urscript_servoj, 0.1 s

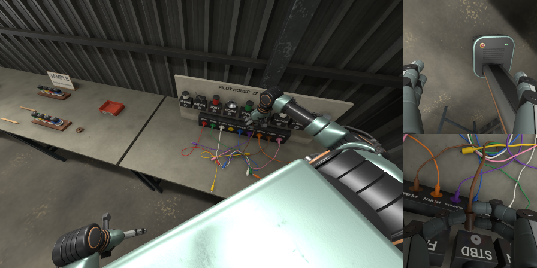R joints -3 63 100 59 -85 -60, 435 -512 205, 11 -4 -99, 36 93 0, 6, tips 0 -12 129, 12 10 130, -12 11 130. L joints -33 7 139 7 -105 91, 232 246 132, 0 -1 -100, -9 -100 1, 126, tips 0 75 145, 12 -74 147, -12 -74 147. Torso joints 906. Base. Head -26 53. Camera 118 -34 798, 54 -26 -80, -44 -90 0
servoj([-0.0606, 1.0961, 1.7425, 1.0326, -1.4832, -1.0488]) # right
rq_move(244) # right
set_thumb([0.000, -0.012, 0.129]) # right
set_index([0.012, 0.010, 0.130]) # right
set_middle([-0.012, 0.011, 0.130]) # right
servoj([-0.5801, 0.1250, 2.4192, 0.1225, -1.8357, 1.5846]) # left
rq_move(0) # left
set_thumb([0.000, 0.075, 0.145]) # left
set_index([0.012, -0.074, 0.147]) # left
set_middle([-0.012, -0.074, 0.147]) # left
set_torso([0.906])
set_base([0.000, 0.000, 0.0000])
set_head([-0.4510, 0.9312])

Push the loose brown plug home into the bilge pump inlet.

servoj([-0.0653, 1.0999, 1.7509, 1.0355, -1.4825, -1.0403]) # right
rq_move(255) # right
set_thumb([0.000, 0.010, 0.110]) # right
set_index([0.012, -0.010, 0.116]) # right
set_middle([-0.012, -0.009, 0.116]) # right
